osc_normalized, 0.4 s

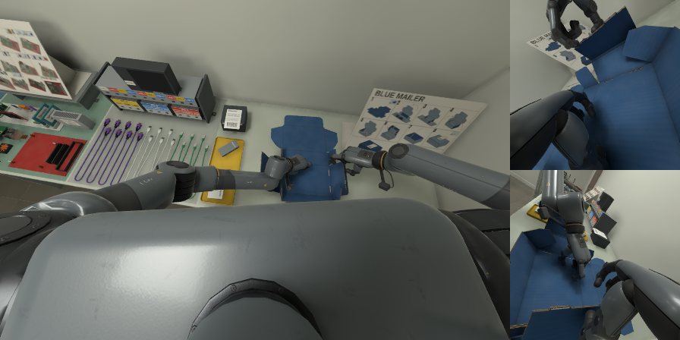R 354 -366 924, 6 8 -100, 67 73 10, 26, tips 20 18 107, 27 77 109, 6 44 75, -13 40 67. L 387 -220 808, 6 -14 -99, -45 88 -15, 32, tips 17 -12 108, 27 -77 109, 6 -44 75, -13 -40 66. Base. Head -3 69. Camera 103 -1 1568, 36 -2 -93, -5 -100 0

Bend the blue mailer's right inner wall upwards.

[0.039, 0.324, -0.054, 0.000, 0.000, 0.000, 0.40, -0.008, -0.005, 0.004, 0.000, 0.000, 0.000, 0.000, 0.000, 0.000, 0.000, 0.000, 0.000, 0.000, 0.000, 0.000, 0.000, 0.000, 0.000, 0.22, 0.000, 0.000, 0.000, 0.000, 0.000, 0.000, 0.000, 0.000, 0.000, 0.000, 0.000, 0.000, 0.000, 0.000, -0.001, 0.000, 0.000]
